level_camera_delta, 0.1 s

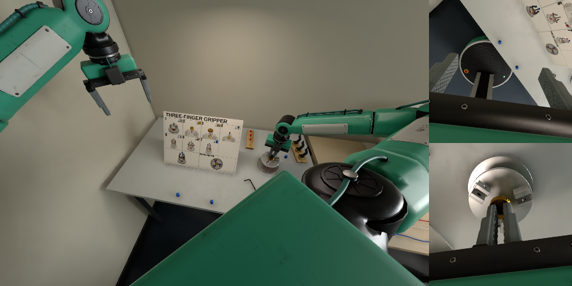R 311 609 477, 0 100 0, 90 0 -43, 9. L -258 236 379, 0 100 0, 82 0 57, 110. Base. Camera 705, 0 73 68, 100 0 0

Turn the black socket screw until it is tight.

R499499499500558500491 L500500500500500500500
